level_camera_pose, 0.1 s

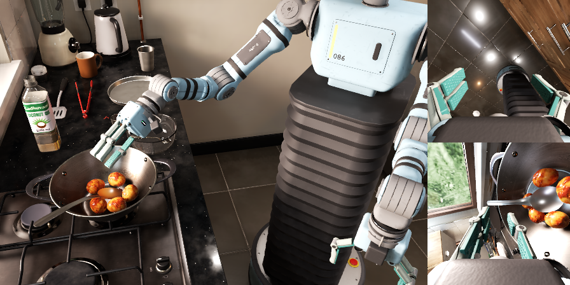R -257 591 714, -57 46 -68, 36 88 30, 36. L 320 676 443, 0 100 0, -84 0 54, 120. Camera 793, 1 61 80, 100 -1 0
R436648428443546432536588530036 L580669361500600500416500554120

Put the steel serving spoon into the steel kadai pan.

R437647429443546432523588541036
